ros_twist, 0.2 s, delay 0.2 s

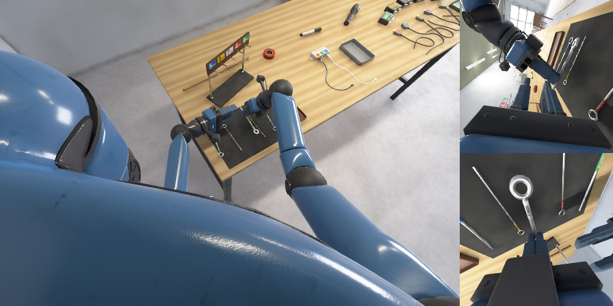R 577 176 61, 3 50 -87, -75 58 31, 6. L 522 212 119, 84 -52 -14, -14 3 -99, 26. Camera 85 25 772, 37 17 -91, 42 -91 0

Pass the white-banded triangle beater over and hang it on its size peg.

right_twist: {linear: {x: 0.023, y: -0.005, z: 0.025}, angular: {x: 0.37, y: 0.47, z: -0.27}}
right_gripper: {position: 0.000}
left_twist: {linear: {x: 0.016, y: -0.064, z: -0.025}, angular: {x: -0.06, y: -0.14, z: -0.06}}
left_gripper: {position: 0.026}
